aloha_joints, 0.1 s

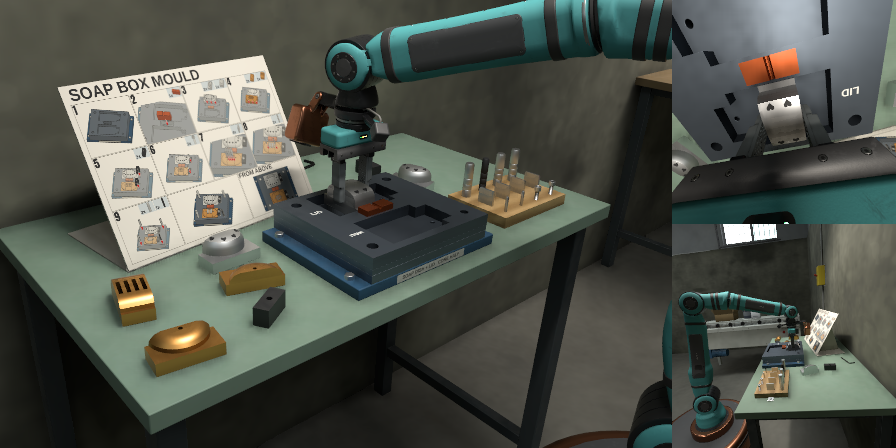R joints -13 1 106 0 74 19, 639 132 899, 0 0 -100, 10 99 0, 46. Camera -72 929 1332, 62 -66 -42, -72 -69 3
[-0.224, 0.009, 1.843, 0.001, 1.285, 0.328, 0.41]

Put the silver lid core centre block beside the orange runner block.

[-0.226, 0.010, 1.845, -0.004, 1.282, 0.326, 0.32]
